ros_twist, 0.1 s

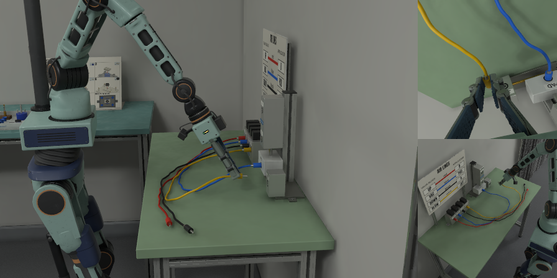R 515 -323 957, 48 -13 -87, 24 97 -1, 14. Base. Camera 225 -1653 1469, 15 94 -29, 99 -16 -1

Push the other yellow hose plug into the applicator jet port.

twist: {linear: {x: 0.113, y: 0.065, z: -0.094}, angular: {x: -0.02, y: -0.01, z: 0.34}}
gripper: {position: 0.000}
cmd_vel: {linear: {x: 0.000, y: 0.000}, angular: {z: 0.00}}
